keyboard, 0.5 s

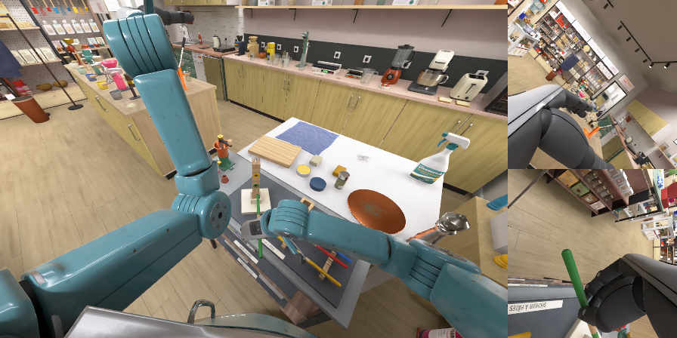R 17 523 259, 19 86 48, -97 24 -4, 4, tips 15 37 124, 24 57 125, 6 56 125. L -196 16 496, 27 -5 96, 96 0 -27, 96, tips 15 12 123, 21 -106 124, 4 -106 125. Base. Camera 672, 0 69 72, 100 0 0

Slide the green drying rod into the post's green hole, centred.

R> i8 x4
